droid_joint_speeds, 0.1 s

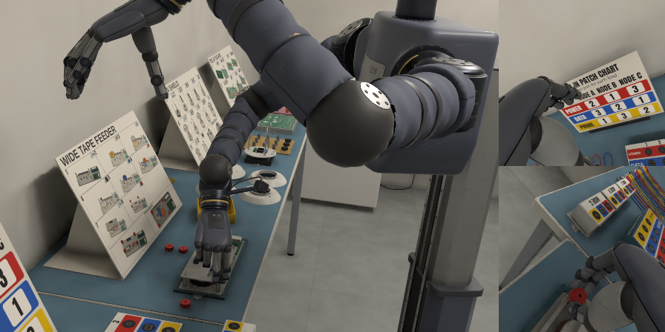R joints 49 34 -89 102 67 -43 -25, 381 -8 49, 0 -1 -100, 1 100 -1, 13, tips 14 33 124, 24 61 125, 6 62 124, -10 42 56, -22 42 51. L joints 92 51 -58 103 70 -98 44, 560 254 503, 0 0 -100, -100 0 0, 96, tips 15 12 123, 21 -106 124, 4 -106 125, -13 -107 122, -28 -104 102. Torso joints 862. Base. Camera 476 1068 699, -12 -93 -35, -99 10 7

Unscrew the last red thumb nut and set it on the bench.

[0.26, -0.38, -0.07, -0.61, 1.26, -0.77, -2.25, 1.00, 0.000, 0.000, 0.000, 0.000, 0.000, 0.000, 0.000, 0.000, 0.000, 0.000, 0.000, 0.000, 0.000, 0.000, 0.000, 0.00, 0.00, 0.00, -0.01, 0.00, 0.01, -0.01, 0.00, 0.000, 0.000, 0.000, 0.000, 0.000, 0.000, 0.000, 0.000, 0.000, 0.000, 0.000, 0.000, 0.000, 0.000, 0.000, 0.000, 0.000, 0.000, 0.00]
